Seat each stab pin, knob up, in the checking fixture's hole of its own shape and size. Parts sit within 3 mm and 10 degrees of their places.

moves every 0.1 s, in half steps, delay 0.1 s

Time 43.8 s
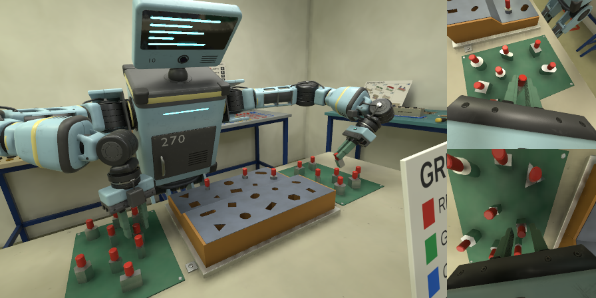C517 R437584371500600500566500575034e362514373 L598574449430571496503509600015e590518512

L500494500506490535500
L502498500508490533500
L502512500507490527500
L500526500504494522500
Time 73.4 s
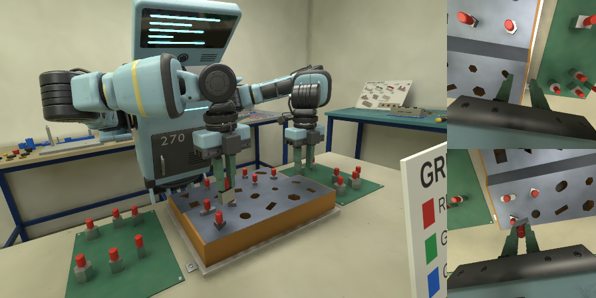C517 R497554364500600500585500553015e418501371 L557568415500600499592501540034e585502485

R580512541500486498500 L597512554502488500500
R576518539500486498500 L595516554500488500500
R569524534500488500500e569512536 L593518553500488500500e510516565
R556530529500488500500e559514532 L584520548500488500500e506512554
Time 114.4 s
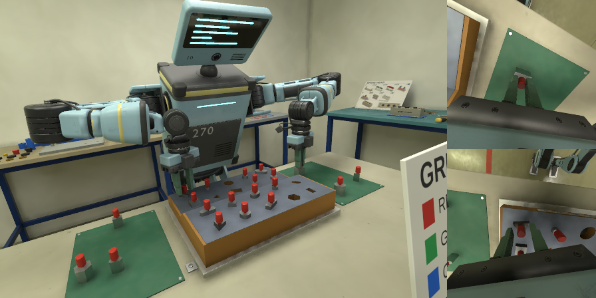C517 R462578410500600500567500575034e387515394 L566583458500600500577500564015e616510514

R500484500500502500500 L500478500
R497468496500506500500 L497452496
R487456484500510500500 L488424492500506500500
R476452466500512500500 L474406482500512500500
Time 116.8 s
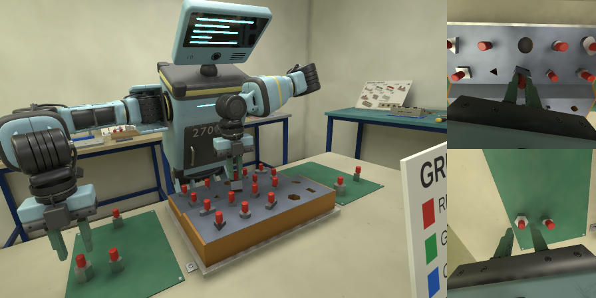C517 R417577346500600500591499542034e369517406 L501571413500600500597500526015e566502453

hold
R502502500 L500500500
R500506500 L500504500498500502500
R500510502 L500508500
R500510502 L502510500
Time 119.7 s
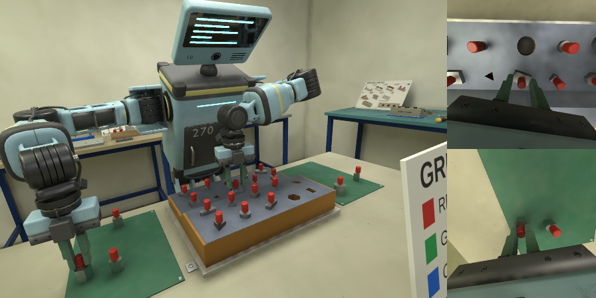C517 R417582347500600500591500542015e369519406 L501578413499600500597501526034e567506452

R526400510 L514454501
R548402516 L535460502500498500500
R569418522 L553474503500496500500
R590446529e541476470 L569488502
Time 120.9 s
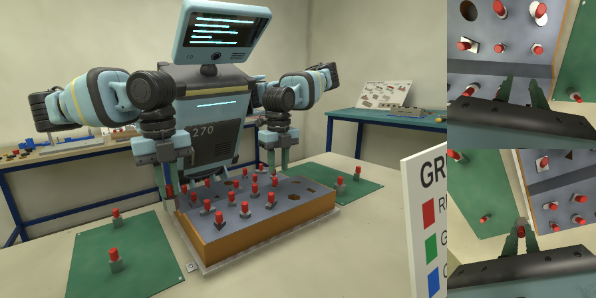C517 R467555362500600499591500542015e396508391 L536568415499600500595501531034e591502469

R608496536 L576502505500498498500
R608496536 L576502505502496498500
R606494534 L576502505
R606494534e598484501 L576504505500498500500
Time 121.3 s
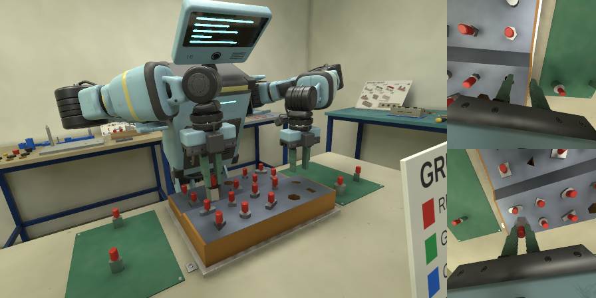C517 R490554370500600500590500543015e416507387 L553569415500600500595500533034e599503477

R608494536 L576506505
R608496536 L576508505500496500500
R608502536 L574508503e520506531
R606512534 L568514504e514504522
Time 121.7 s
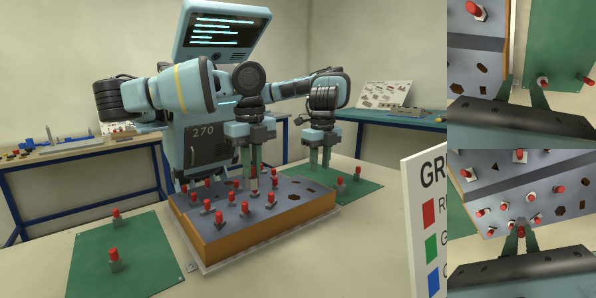C517 R513553377500600500590500543015e438505389 L569570416499600500594501534034e604506485

R601522533 L562516503500498500500
R584538528500498500500 L549518503500496500500
R562546519 L535516502
R534542510 L518518501500498498500
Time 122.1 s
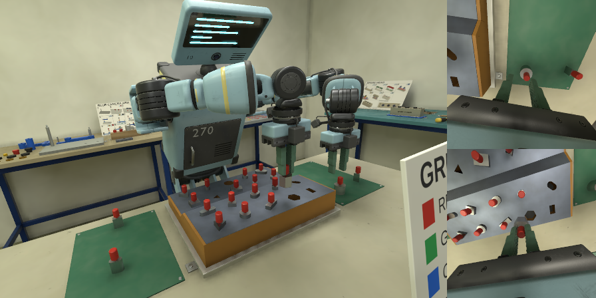C517 R535558384500600500590500544015e459507395 L583573417499600500593501536034e607507490

R513530504 L508514499
R502516500 L502508500
hold
hold
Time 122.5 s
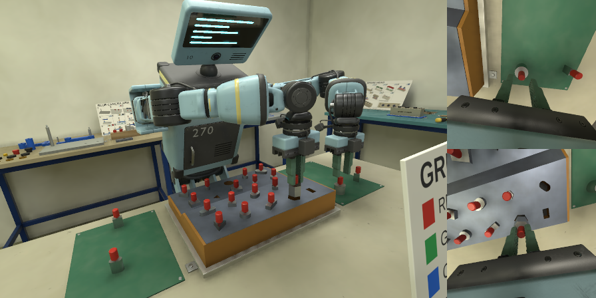C517 R539565385500600500590500544015e463511397 L585576417500600500593500537034e608509490

hold
L500500500
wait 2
R498500500 L500502500
R498504502498500500500 L498506500
R498508502 L498510500
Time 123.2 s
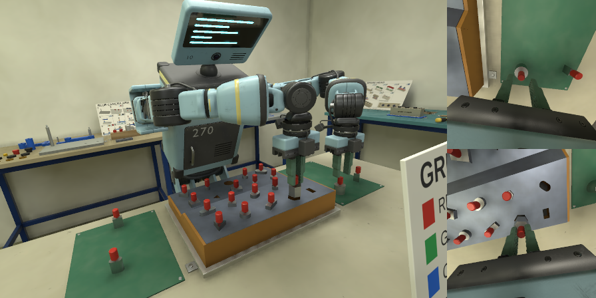C517 R539565385500600500590500544015e463511397 L586577417500600500593500537034e608509490

R500510500 L498510500
R500510500 L500510500
R500510500 L500510500
R500510500 L500510500
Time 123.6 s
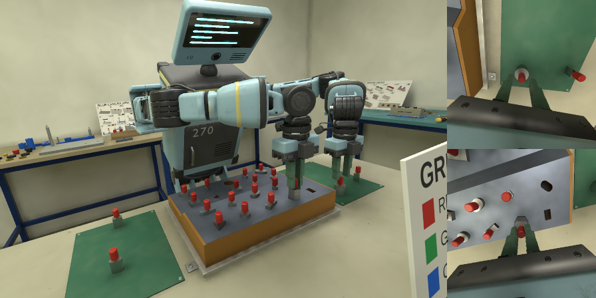C517 R539567385500600499590501544015e463512397 L585579417500600500593500537034e608510490

R500512500 L500510500
R500512500 L500512500
R500510500 L500512500
R500510500 L500512500
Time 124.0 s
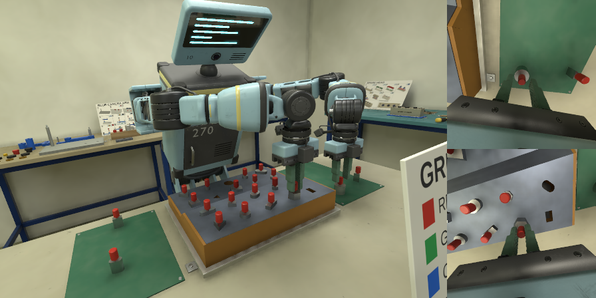C517 R539570385500600499590501544015e463513397 L585581417500600500593500537034e608511490

R500510500 L500510500
R500510500 L500510500
hold
hold
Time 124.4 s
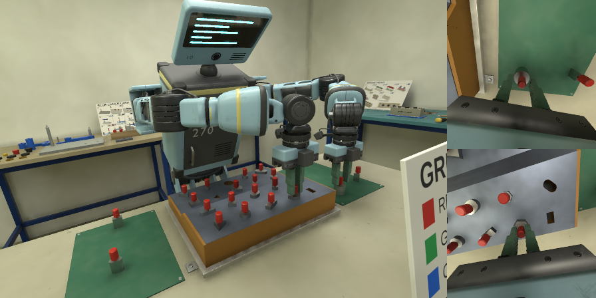C517 R539572385500600499590500544015e463515397 L585583417500600500593500537034e608512489

hold
R500500500
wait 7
R500500500500500500519 L500500500500500500477
hold
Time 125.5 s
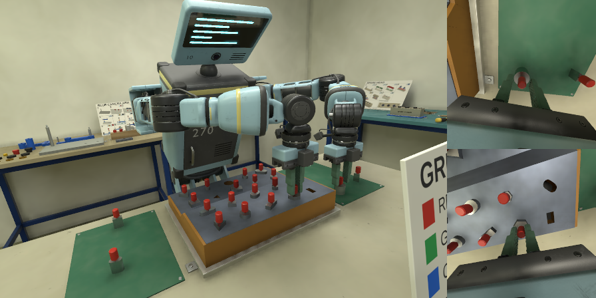C517 R539572385500600499590501544015e463515397 L585584417500600500593500537034e608512489

hold
hold
R500496500 L500498500
R498480498 L500482500
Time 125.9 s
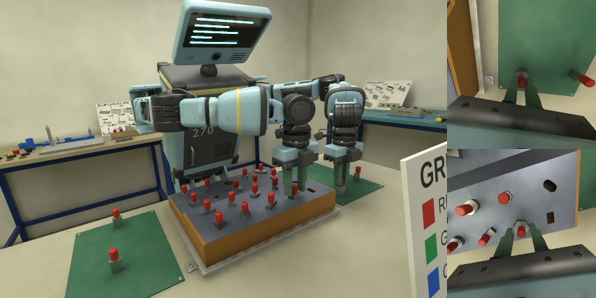C517 R539572385500600499590501544034e463515397 L585584417500600500593500537015e608512489

R491456497500498500500 L498460500
R472432491500496500500 L490430502500498500500
R448422483 L476414504500496500500
R422436475500498500500 L456420504500496500500
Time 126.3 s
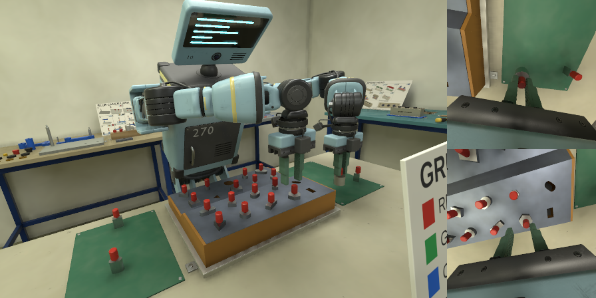C517 R535561384500600499589501546034e460510396 L584573417500600500593500538015e608509490

R405462468500496500500 L436440507500496500500
R398488463 L418466508502496500500e485472482
R394502462502498502500 L406484509500496500500e479476471
R394514464502496502500 L400492512500496500500
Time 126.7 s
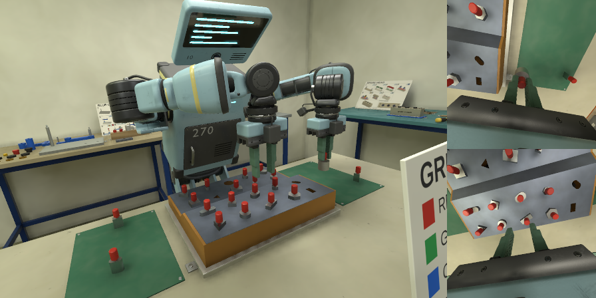C517 R515554377500600499588501547034e442506389 L569562419500600500591500541015e606502488

R396520464500496500500 L400492512500494500500
R396522464e398508498 L399492512500494500500
R396524466500498500500 L400494512500496500500
R396524466500496502500 L400492512500496500500
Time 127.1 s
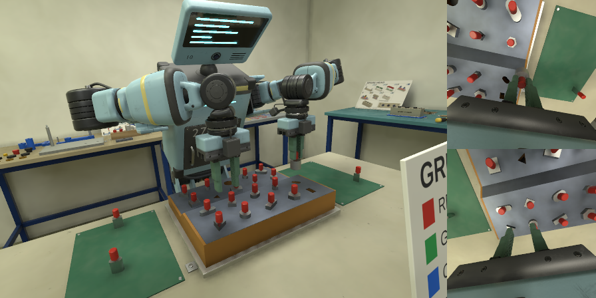C517 R492558369500600499587500549034e420508387 L548561422501600500590499544015e600498481

R396528466 L400494512500496502500
R396522464500498500500 L399492512500496502500
R396524464500498500500 L400494512500494500500e445482455
R396524464500496500500e423512526 L400498512500494500500e437482456
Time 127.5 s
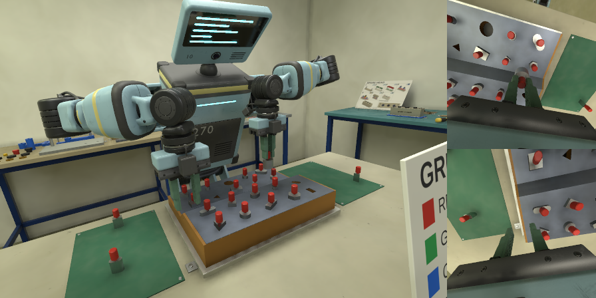C517 R470564362500600499586500551034e400512390 L526560424500600500588500547015e590496471

R396526464e426508529 L400504512500496500500
R398524465500498500500 L402512511498496500500
R401530467500496500500 L410524510500496500500
R411530467500496500500 L428536509500496502500
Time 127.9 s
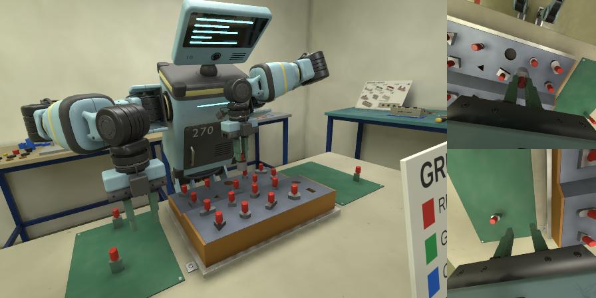C517 R447570355500600500585500553034e384515396 L505562427500600500586500551015e576493461

R426530474 L452542504500494500500
R451528484 L474536505
R472520491500498500500 L490526502
R489512496 L498512500
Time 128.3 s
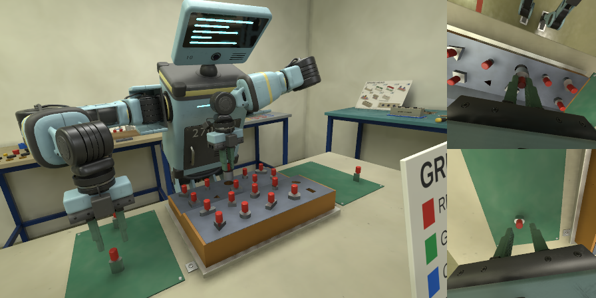C517 R433576350501600500584499555034e376518401 L495570428501600500585499553015e566497454

hold
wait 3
R500502500 L500500500
R502506500 L500504500500500502500
R502508502 L500508500
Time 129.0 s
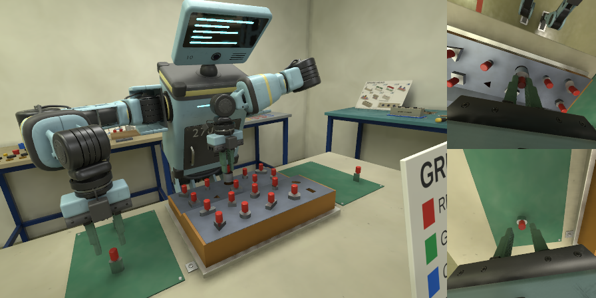C517 R433577350501600500583499555034e375518401 L495571428500600500585500553015e566498454

R502510502 L502510500
R500510500 L500510500
R500512500 L500510500
R500512500 L500510500
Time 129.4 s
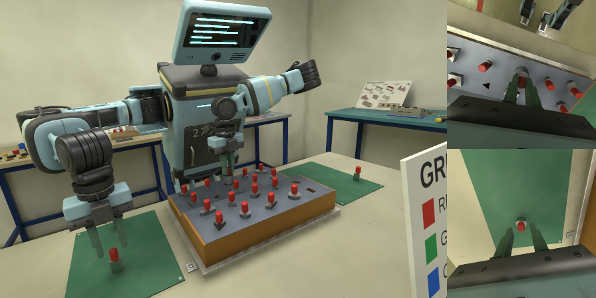C517 R433579350500600500583500555034e375519401 L495573428500600500585500553015e567500454

R500510500 L500510500
R500510500 L500510500
R500510500 L500510500
R500510500 L500510500
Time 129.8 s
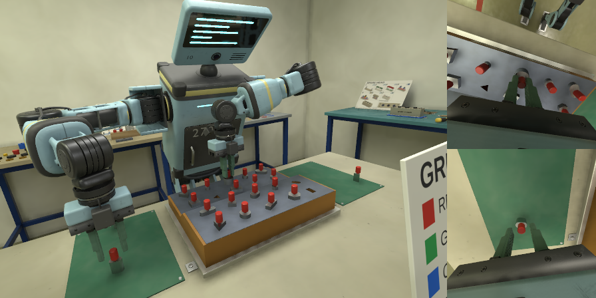C517 R433581350500600500583500555034e376520401 L495576428500600500585500553015e566501453

R500510500 L500512500
R500512500 L500510500
L500506500
hold
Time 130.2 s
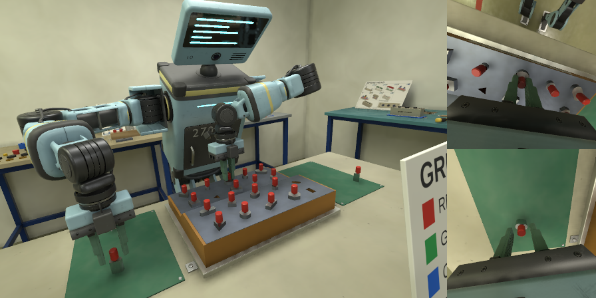C517 R433584350500600500583499555034e376520401 L495578428500600500585500553015e566503453

R500500500
hold
L500498500
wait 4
R500500500500500500477 L500500500500500500519
hold
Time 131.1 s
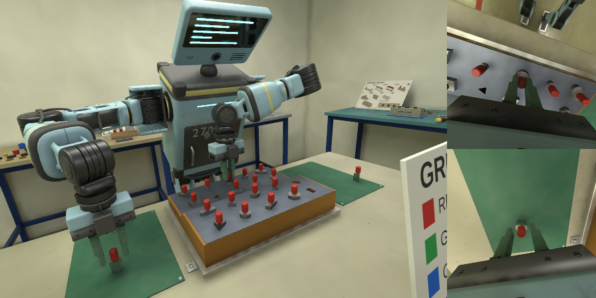C517 R433584350500600500583500555034e376520401 L495578428500600500585500553015e566503453

hold
hold
hold
hold
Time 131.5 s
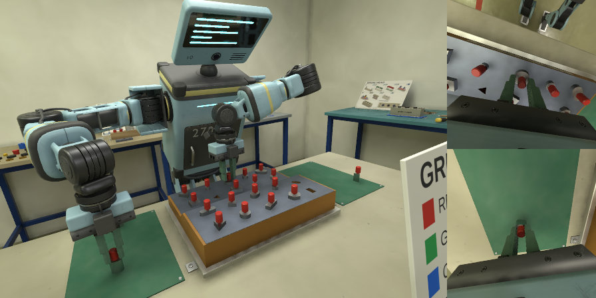C517 R433584350500600500583500555015e376520401 L495578428499600500585500553032e566503453

R500488500 L500492500
R500464502 L502478500500498500500
R507434505500504500500 L513456502500494500500
R518408509500508500500 L529434505500492500500
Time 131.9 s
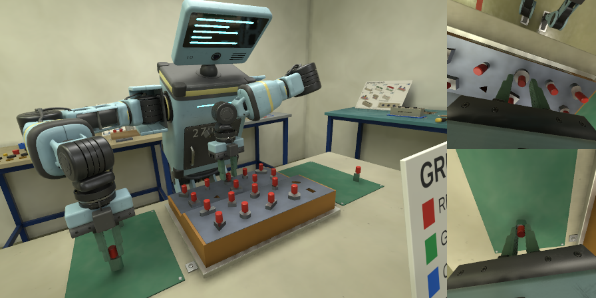C517 R433581350500600500583500555015e375520401 L496576428499600500584500553034e567501453

R536400518500510502500 L554434505500492500500
R556408529500512502500 L576452505500490500500
R576434537500514500500 L589478507500490500500
R589458545500514500500e546476476 L594494506500490500500e570494553
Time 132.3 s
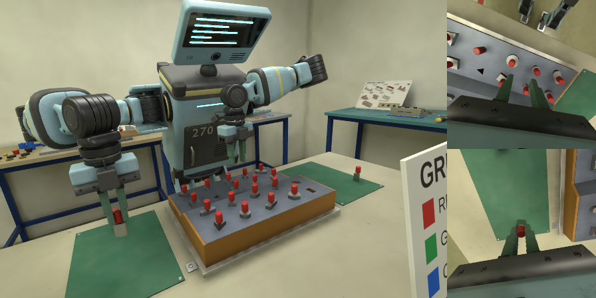C517 R440561353500600500587500549015e379514399 L506564429499600500581500559034e576495460

R596480550502512500500e554478474 L595506508500492500500
R601488551502512500500 L597508507500492500500
R601492551500514500500 L597510507502490500500
R602494551500514500500 L597512507502490498500
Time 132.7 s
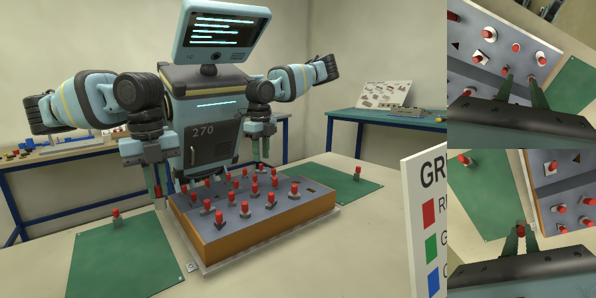C517 R460555364500600500592500540015e390510393 L526563430499600499577501564034e591495472

R602494551500512500500 L595510508500492498500
R601494553502512500500e584488481 L595510508500492500500
R601492553502514498500e585484487 L597510507500490500500e541510560
R600492549500514498500e590484492 L595510508500490500500
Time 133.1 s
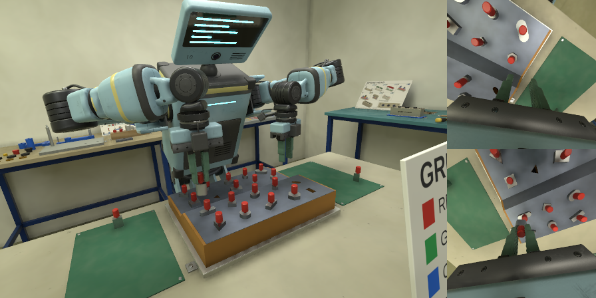C517 R483554375500600500595500531015e408508388 L547566431499600500572501569034e603500485

R601490551500512500500 L594506506500490498500
R601498551500512500500 L595514508502490500500
R602492551500512500500 L597508507500490500500
R601492551500512500500 L595510508500492500500
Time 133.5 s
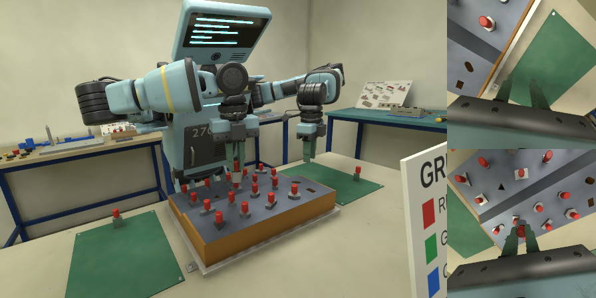C517 R504552385500600500598500521015e428505387 L568568433499600500567500574034e610502497

R601496553500514498500 L595510508500492498500e516508542
R601500551500514498500 L595510508500490498500e513504536
R598508550500512500500e600496537 L594508506500490500500
R598520550500512500500e597500544 L592512506500490500500
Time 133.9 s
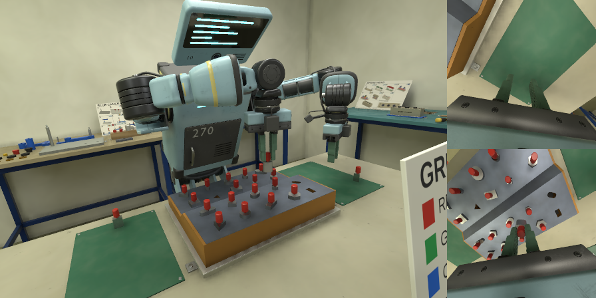C517 R526552396500600500599500511015e450504392 L589570434500600500562500579034e614505507

R587534543500512498500 L584516505500490500500
R567554535500514498500 L570524506500490500500
R540552519500512498500 L549520501500492498500
R518542509 L527518501500494498500
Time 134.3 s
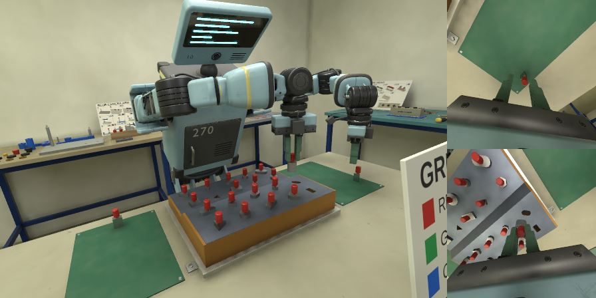C517 R545559406500600500600500502015e468507401 L607574435499600500556501583034e615507512

R504526501500502500500 L511512502
L502506502
R500502500
hold
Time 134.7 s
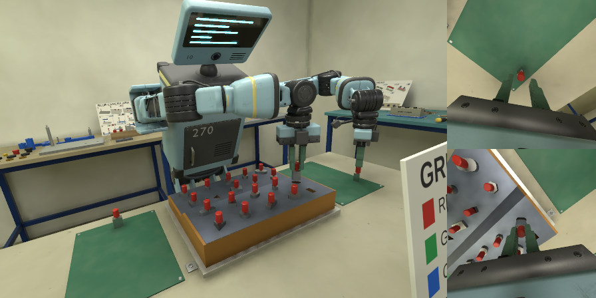C517 R547565407500600500600500499015e470510402 L611576435500600500554500584034e616509512

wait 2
R500502500 L500502498
R500506502 L500506498
R500508502 L502510498
R500510502 L502510500
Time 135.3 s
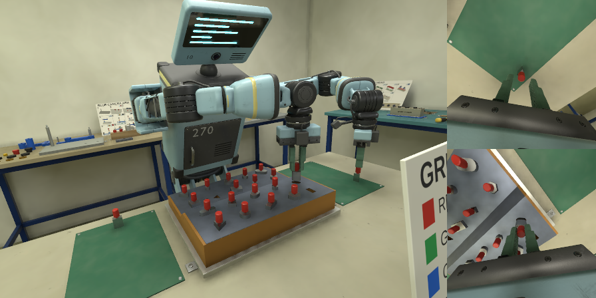C517 R547565407500600500600500499015e471510402 L610577435500600500554500584034e616509512

R500510500 L500510500
R500512500 L500510500
R500510500 L500510500
R500510500 L500510500
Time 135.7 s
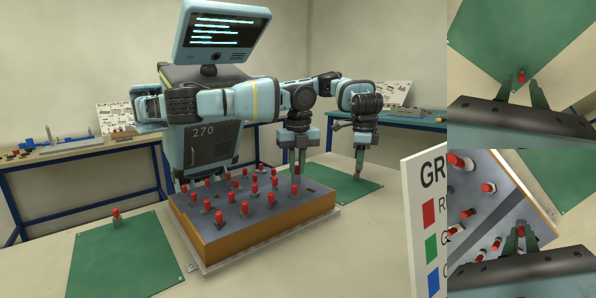C517 R547568407500600500600500499015e471512402 L611579435500600500554500584034e616510511

R500510500 L500510500
R500512500 L500512500
R500512500 L500512500
R500512500 L500510500
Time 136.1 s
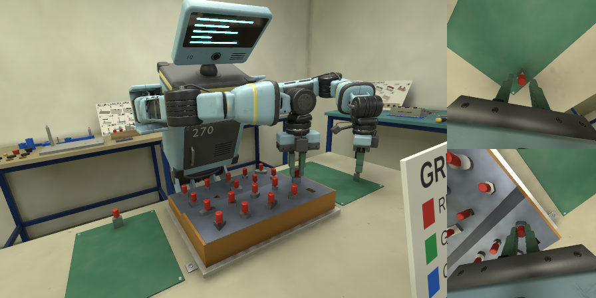C517 R547570407500600500600500499015e471513402 L611582435500600500554500584034e616511511

R500510500 L500510500
R500508500 L500508500
hold
hold
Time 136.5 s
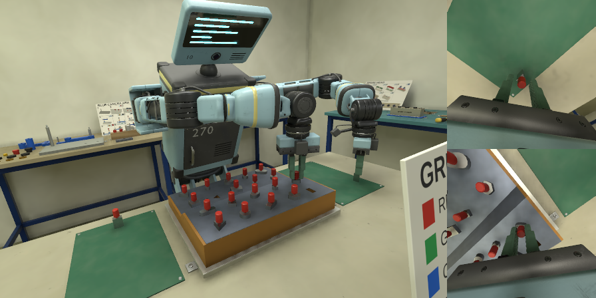C517 R547572407500600500600500499015e471514402 L611584435500600500554500584034e616512511

R500500500
hold
hold
hold
R500500500500500500519 L500500500500500500477
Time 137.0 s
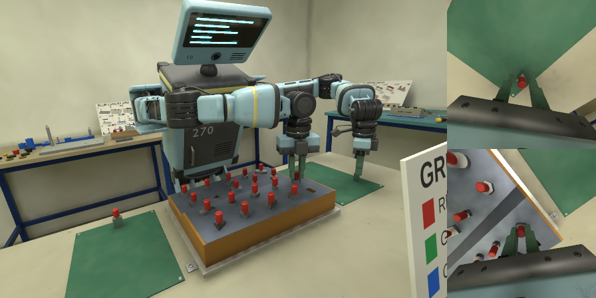C517 R547572407500600500600500499015e471514402 L611584435500600500554500584034e616512511

hold
hold
hold
L500498500
R500486500500502500500 L500482500
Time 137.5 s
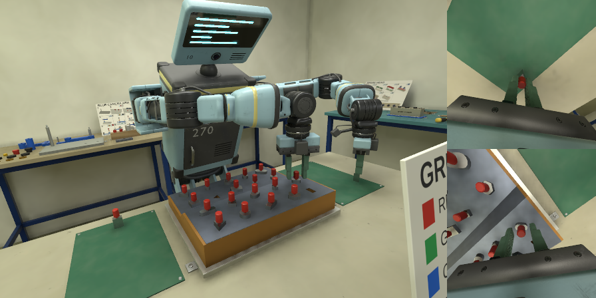C517 R547572407500600500600500499034e471514402 L611584435500600500554500584015e616512511

R498466500500504500500 L498458500
R479450498500506500500 L492428499500508500500
R454448494500506500500 L479408496500518500500
R425464489500508500500 L451414486500522500500
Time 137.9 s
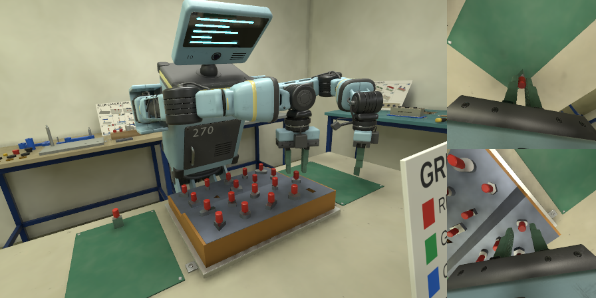C517 R546566407500600500600500496034e469511401 L610575435500600500555500583015e616509512

R404484487500508500500 L419436480502524500500e488466470
R396500484500508500500 L402466475502524500500e486474458
R392508485500508500500 L395482472500524500500e483480450
R390514487502508502500 L394496474500524500500e480486447
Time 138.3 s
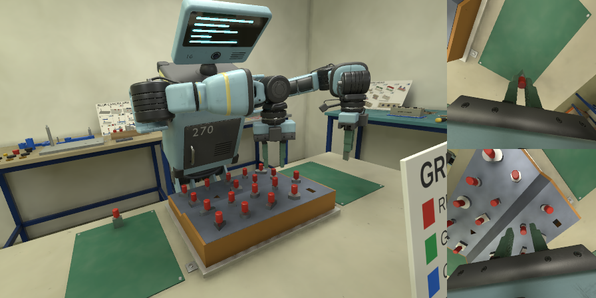C517 R527561404501600499600499490034e451507392 L595561431500600500569500572015e613502507

R392510487500508502500 L392494473500524500500e475484441
R392512485500508502500e442502492 L390498473500524502500e470486436
R394512484500508500500e395510492 L392498473500524502500
R390512485502508500500 L394496474500524500500
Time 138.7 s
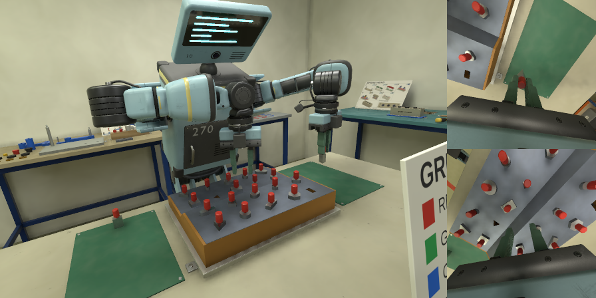C517 R504563402500600499599500485034e429507387 L571560426500600500581500559015e608499494

R392506485500508500500 L393488470498524500500
R390518487500508502500 L390502473500524500500
R394512484500508500500 L393496472500522500500
R394510484500508500500 L392496473500524500500
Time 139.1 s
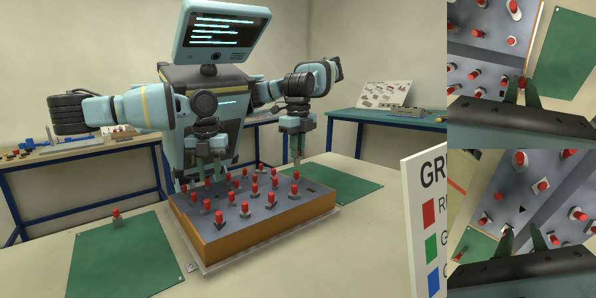C517 R480566399500600499598500479034e404511389 L548559420500600500590500543015e598497479

R394510486500508502500e396504543 L394496474500524502500
R392512487500508502500 L392498475500524502500
R394510486500508502500 L393498472498524500500e422496441
R394512486500508502500 L392500473498524500500e415498446
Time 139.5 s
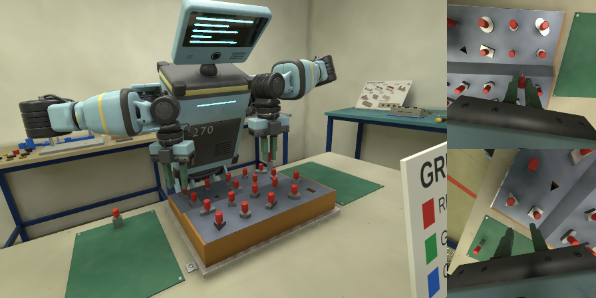C517 R457568396500600499596499473034e380513398 L525559414500600501596500526015e583496465

R394512484500508500500 L392502473500524500500e412502451
R394514486500508500500 L394512474500524500500
R396514486500508500500 L398520473498522500500
R406518488500508502500 L413534479498522502500
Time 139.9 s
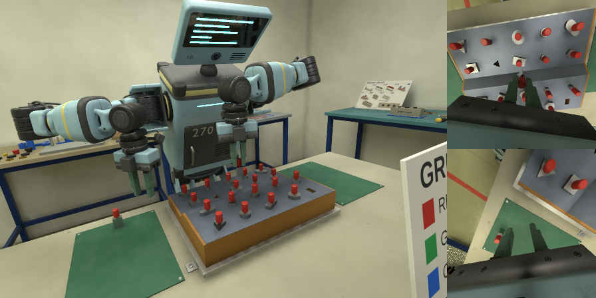C517 R434571393500600500594499467034e360517415 L501560409500600501600499508015e564497453

R419522490500508502500 L434548483500524502500
R446520491500508500500 L461546489500518500500
R469518495500506500500 L485534495
R487510498 L496518499498502500500
